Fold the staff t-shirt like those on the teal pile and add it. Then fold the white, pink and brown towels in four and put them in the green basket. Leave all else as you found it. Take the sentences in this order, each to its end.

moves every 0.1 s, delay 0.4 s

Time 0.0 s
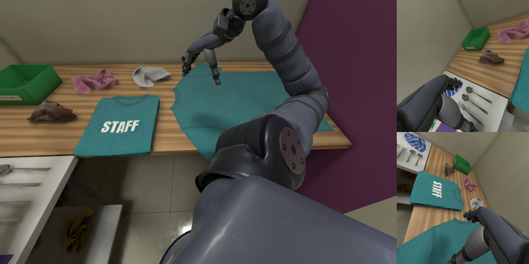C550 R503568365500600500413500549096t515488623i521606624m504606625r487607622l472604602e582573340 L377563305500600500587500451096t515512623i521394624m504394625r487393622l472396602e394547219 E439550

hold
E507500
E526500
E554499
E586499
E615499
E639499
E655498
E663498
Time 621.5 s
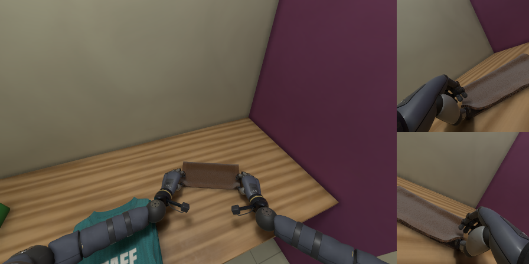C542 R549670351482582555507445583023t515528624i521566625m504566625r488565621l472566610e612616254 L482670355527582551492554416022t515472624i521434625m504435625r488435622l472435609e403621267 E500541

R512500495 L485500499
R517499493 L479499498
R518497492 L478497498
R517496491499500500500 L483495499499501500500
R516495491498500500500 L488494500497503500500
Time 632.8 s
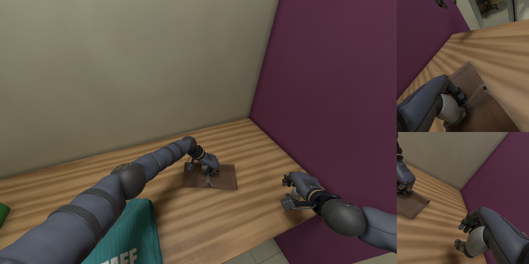C542 R581633323503597526513474596022t515528624i521565625m504565625r488566622l472568610e639567243 L516673366500600500400500508006t514470625i521450625m504448625r488452622l472451609e454596309 E500541

hold
Lm500506498
hold
hold
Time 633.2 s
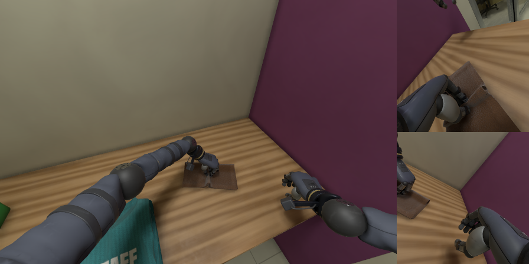C542 R581633323503597526513474596022t515528624i521565625m504565625r488566622l472568610e639567243 L516673365500600500400500508005t514469625i520449626m504448625r488452622l472451609e453596309 E500541

Lt503476493
L499505500
Li500511496
Lt503476492
Lm501506497
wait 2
L499505499m500506497
hold
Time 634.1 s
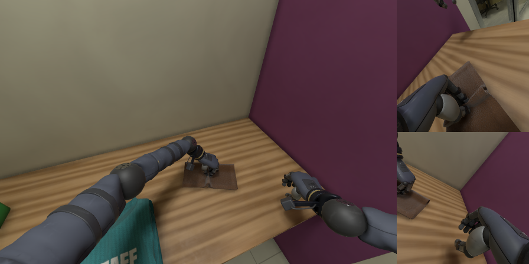C542 R581633323503597526513474596022t515528624i521565625m504565625r488566622l472568610e639567243 L516673366499600500400499508004t514469626i521450625m504448626r488452622l472451609e454595309 E500541

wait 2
L500501501
L500498500
L499495499
L498491499
L499486499
L499483499
L500481500
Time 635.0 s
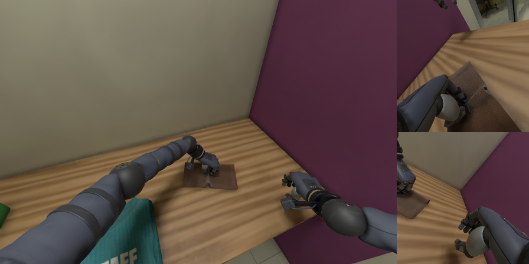C542 R581633323503597526513474596022t515528624i521565625m504565625r488566622l472568610e639567242 L516672365499600500400499508004t514468626i521451625m504449626r488453622l472451609e451595309 E500541

L500480500
L500478500
L500476500
L500476500500499499500
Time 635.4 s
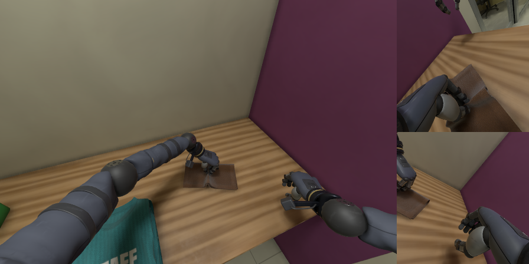C542 R581633323503597526513474596022t515528624i521565625m504565625r488566622l472568610e639567242 L515666365499600500400499508003t514468625i521451625m504449625r488453622l472451609e446593311 E500541

L500475500e488485505
L500473500
L500472500
L500473499
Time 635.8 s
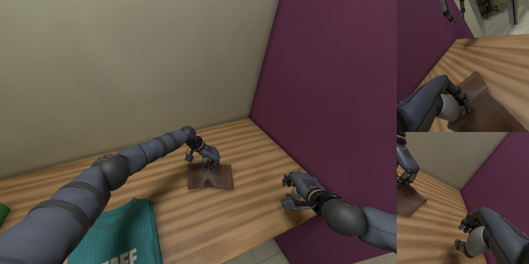C542 R581633323503597526513474596022t515528624i521565625m504565625r488566622l472568610e639567242 L515656365500600500400500507003t514468625i521451625m504449625r488453622l472451609e441589313 E500541

L499473500
L499474500
L500475500
L499477500500499500500
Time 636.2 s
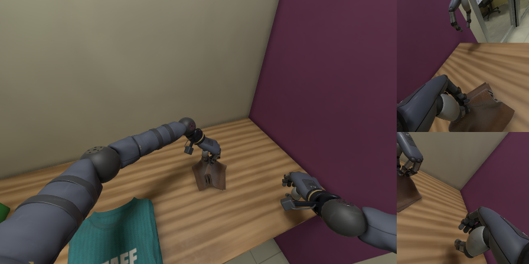C542 R581634323503597526513474596022t515528624i521565625m504565625r488566622l472568610e639567242 L516646365500600500400500507003t514468625i521451625m504449625r488453622l472451609e438584314 E500541

L498478500499498500500
L498480499499498500500e493486502
L497482499500498500500
L496484499500498501500
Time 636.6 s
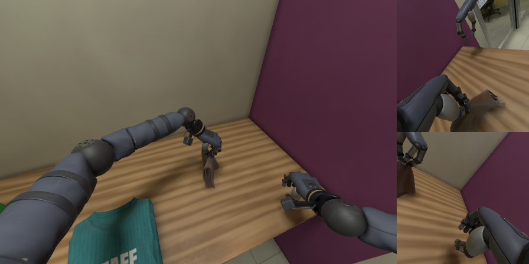C542 R581634323503597526513474596022t515528624i521565625m504565625r488566622l472568610e639567242 L515634365500600500400500507003t514468625i521451625m504449625r488453622l472451609e435579315 E500541

L496486500500498500500
L496487500500498500500
L496489499500498500500
L497491499
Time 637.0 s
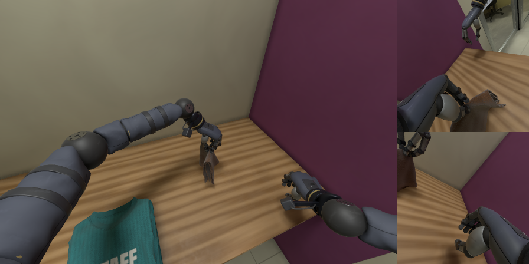C542 R581633323503597526513474596022t515528624i521565625m504565625r488566622l472568610e639567242 L514625365500600500400500504003t514468625i521451625m504449625r488453622l472451609e432573316 E500541

hold
hold
hold
hold
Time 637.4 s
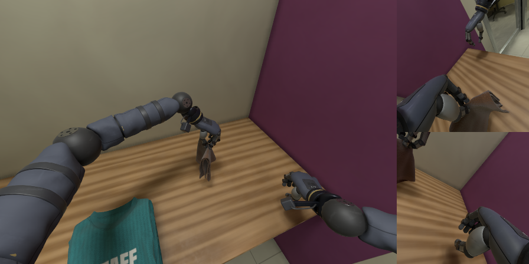C542 R581633323503597526513474596022t515528624i521565625m504565625r488566622l472568610e639567242 L513619365500600500400500500003t514468625i521451625m504449625r488453622l472451609e429570316 E500541

hold
hold
hold
L500500500
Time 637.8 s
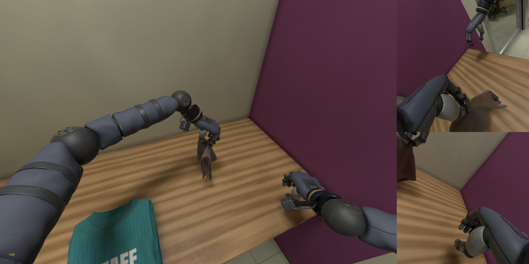C542 R581633323503597526513474596022t515528624i521565625m504565625r488566622l472568610e639567242 L512618365500600500400500500003t514468625i521451625m504449625r488453622l472451609e429570316 E500541

hold
L498499500500499500500
L493497499500496500500
L488496499500494500500
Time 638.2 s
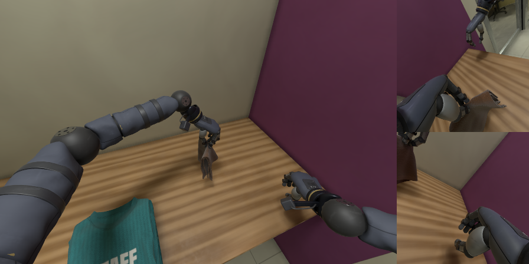C542 R581633323503597526513474596022t515528624i521565625m504565625r488566622l472568610e639567242 L513618365500600500400500500003t514468625i521451625m504449625r488453622l472451609e429570316 E500541

L484495499500493500500
L483495499500493500500
L483495498500492500500
L483495498500492500500
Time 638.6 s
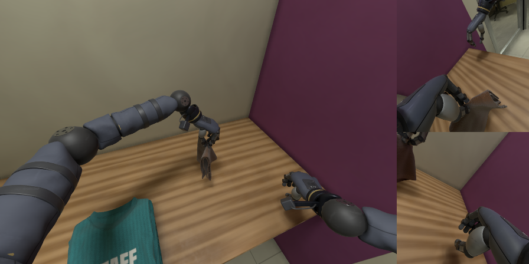C542 R581633323503597526513474596022t515528624i521565625m504565625r488566622l472568610e639567242 L511617364500600500400500497003t514468625i521451625m504449625r488453622l472451609e425569316 E500541

L481494498500491500500e480492494
L480493498500490500500e479490493
L479492498500490500500
L478493498500490500500
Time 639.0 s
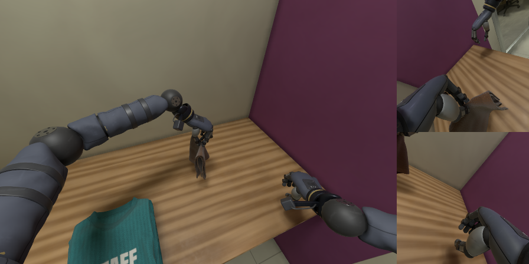C542 R581633323503597526513474596022t515528624i521565625m504565625r488566622l472568610e639567242 L504615364500600500401500485003t513468625i521451625m504449625r488453622l472451609e417568313 E500541

L476493498500490500500
L476493497500489500500
L475492497500488500500
L474492497499488500500
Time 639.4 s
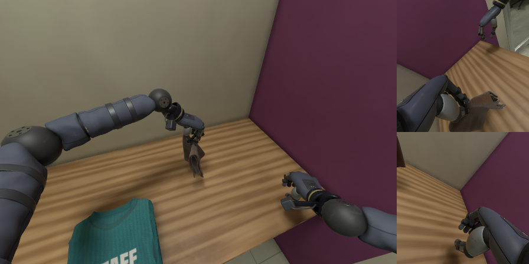C542 R581633323503597526513474596022t515528624i521565625m504565625r488566622l472568610e639567242 L495612363500600500404500471003t512468625i521451625m504449625r488453622l472451609e407564310 E500541

L473493496499488500500
L473493496500487500500e478490484
L472493496500486501500
L471493495500486501500
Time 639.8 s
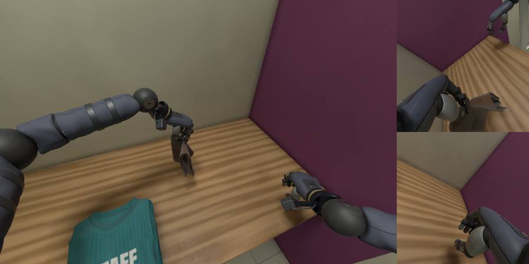C542 R581633323503597526513474596022t515528624i521565625m504565625r488566622l472568610e639567242 L484609362500600500410500456003t512468625i521451625m504449625r488453622l472451609e398562304 E500541

L470494494500486500500
L469495494500486500500
L469495494500486500500
L469495494500485500500
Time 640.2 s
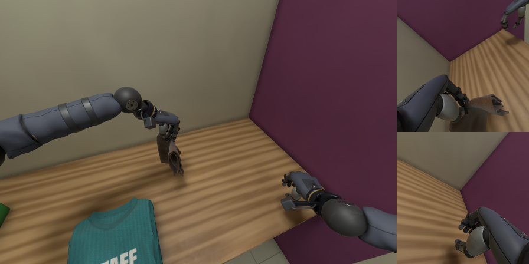C542 R581633323503597526513474596022t515528624i521565625m504565625r488566622l472568610e639567242 L473605360500600500421500439003t511468625i521451625m504449625r488453622l472451609e389558297 E500541

L468496493500485500500
L467496492500485500500
L466497492499484500500e485495477
L466497492499484501500e485495477
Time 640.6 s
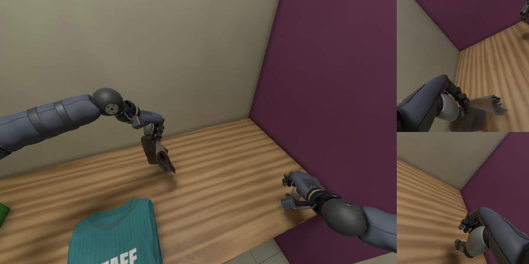C542 R581633323503597526513474596022t515528624i521565625m504565625r488566622l472568610e639567242 L459603358500600500436500423003t510468625i521451625m504448626r488453622l472451609e380557288 E500541

L465498491500484501500e486497475
L465499491500484500500
L464498491500484500500
L463497491500484500500
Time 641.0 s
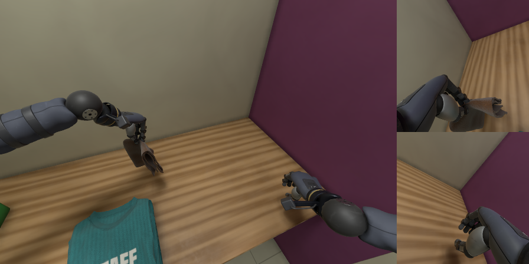C542 R581633323503597526513474596022t515528624i521565625m504565625r488566622l472568610e639567242 L445601355500600500455500410002t510467625i521451625m504448626r488453622l472451609e373556278 E500541

L463498490500484501500
L463499490499483501500
L463498490500483500500
L464498490500483500500
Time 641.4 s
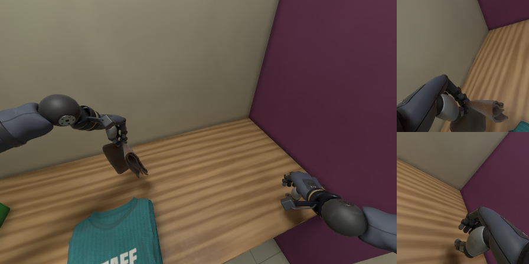C542 R581633323503597526513474596022t515528624i521565625m504565625r488566622l472568610e639567242 L429600351500600500478500402002t509467625i521452625m504448626r488453622l472451609e368556267 E500541

L463499489500483500500
L463499489500484500500
L464499488500484501500
L465499488499483501500
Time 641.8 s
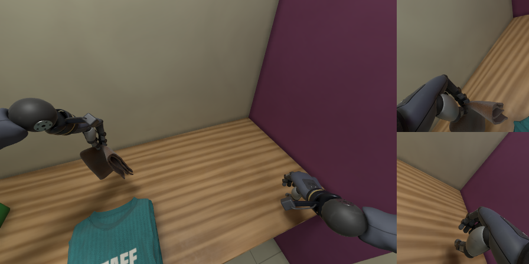C542 R581633323503597526513474596022t515528624i521565625m504565625r488566622l472568610e639567242 L413599347500600500503500400002t508467625i521452625m504448626r488453622l472451609e365556256 E500541

L465500488499483500500
L465500488500483500500
L466500487500483500500
L468500487500483500500
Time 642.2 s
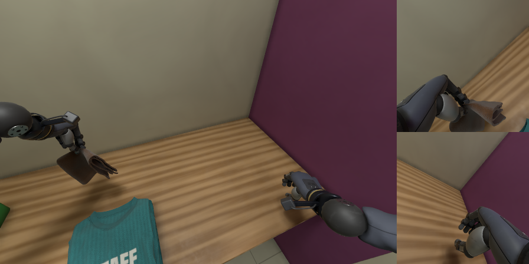C542 R581633323503597526513474596022t515528624i521565625m504565625r488566622l472568610e639567242 L398598342500600500527500404001t508466624i521452625m504448626r488453622l472451609e363556247 E500541

L468500487500483500500
L469500487500483501500
L469500487500483501500
L470500486500483500500i499509496
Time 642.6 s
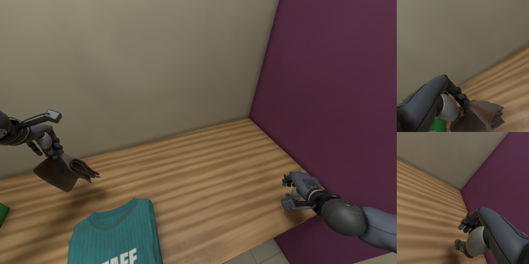C542 R581633323503597526513474596022t515528624i521565625m504565625r488566622l472568610e639567242 L383598336500600500551500414001t507466624i521452625m504448626r488453622l472451609e362556240 E500541

L470500486500483500500
L471500487499483500500m500507497
L473500488499484500500
L473500488500484501500
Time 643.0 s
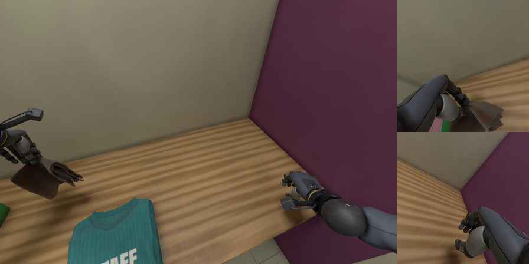C542 R581633323503597526513474596022t515528624i521565625m504565625r488566622l472568610e639567242 L369598331500600500571500429001t506466624i521453625m504448626r488453622l472451609e362556235 E500541

L473500488500484501500e500503496
Re499501500 L474500488500485500500e500504498
L475500489500485500500
L476500490500486500500
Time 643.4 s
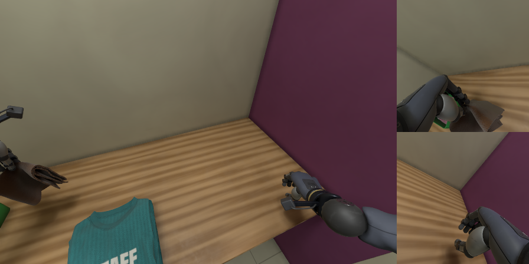C542 R581633323503597526513474596022t515528624i521565625m504565625r488566622l472568610e639567242 L358598326501600500584499446000t506466624i522453624m503448626r488453622l472451609e362556233 E500541

L478501490500486500500
L479500491500486501500
L479500492500486501500
L480501492500486500500
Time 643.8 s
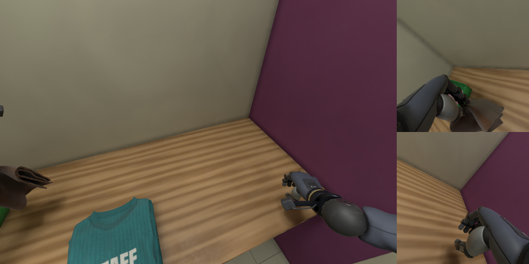C542 R581633323504597526513474596022t515528624i521565625m504565625r488566622l472568610e639567242 L346598320500600500595500469000t506466624i522453624m503448626r488453622l472451609e362557232 E500541

L481501492500486500500
L484501494499488500500
L491500497
hold
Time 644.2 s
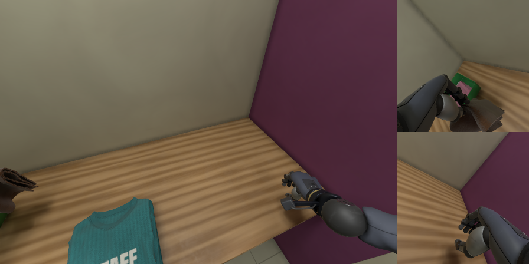C542 R581633323503597526513474596022t515528624i521565625m504565625r488566622l472568610e639567242 L337598317500600500599500487000t506466624i522454624m503448626r488453622l472451609e362557232 E500541

hold
hold
hold
L493501497501494500500
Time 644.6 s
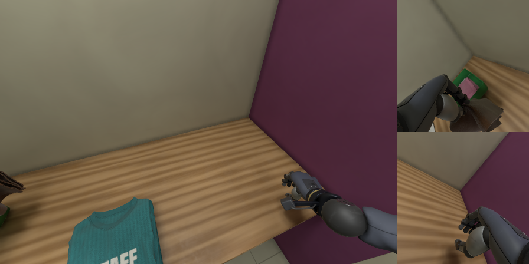C542 R581633323504597526513474596022t515528624i521565625m504565625r488566622l472568610e639567242 L331598314500600499600500503000t506466624i522454624m503447626r488453622l472451609e362557234 E500541

L487501495501489500500
L485500494500489500500
L485500494499489500500t511479494
L486500495500490500500
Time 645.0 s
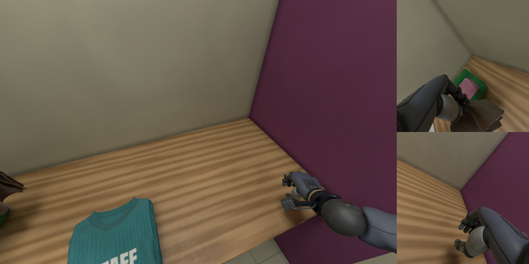C542 R581633323503597526513474596022t515528624i521565625m504565625r488566622l472568610e639567242 L331598314500600500600500504000t506466624i522454624m503447626r488453622l472451609e362557234 E500541

L488500495500490500500
L489500495500491501500
L490500496500492501500
L494501498500495500500
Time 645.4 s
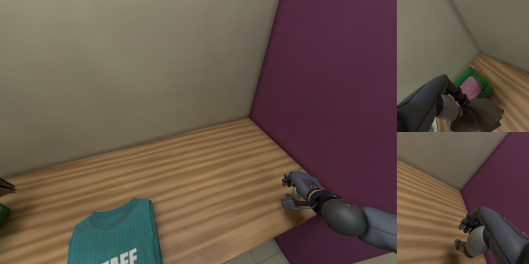C542 R581633323503597526513474596022t515528624i521565625m504565625r488566622l472568610e639567242 L324598312500600500598500521000t506465624i522454624m503447626r488453622l472451609e362556237 E500541

hold
hold
hold
E501500
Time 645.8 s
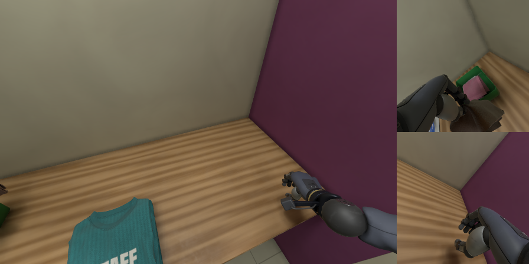C542 R581633323503597526513474596022t515528624i521565625m504565625r488566622l472568610e639567242 L320598310500600500595500532000t506465624i522454624m503447626r488453622l472451609e362556239 E500541

E516499
E543498
E577497
E609496
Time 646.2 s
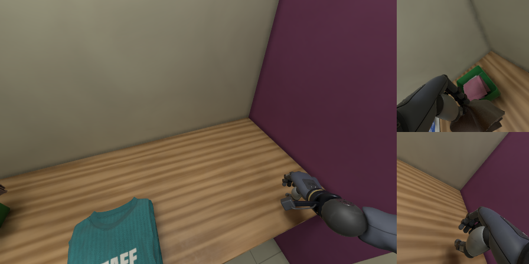C542 R581633323503597526513474596022t515528624i521565625m504565625r488566622l472568610e639567242 L319598310500600500594500533000t506465624i522454624m503447626r488453622l472451609e362556239 E500541

E632495
E644495
E643495
E628496
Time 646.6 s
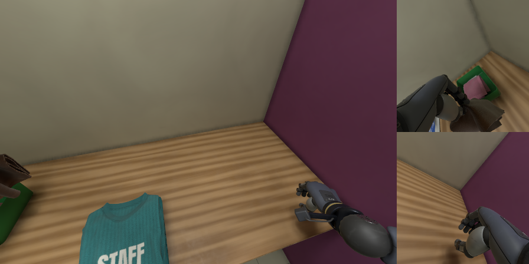C541 R598633305509597525532474591022t515528624i521565625m504565625r488566622l472568610e638567214 L339598344500600500599500513000t506465624i522454624m503447626r488453622l472451609e367557267 E512541

E601496
E566498
hold
hold
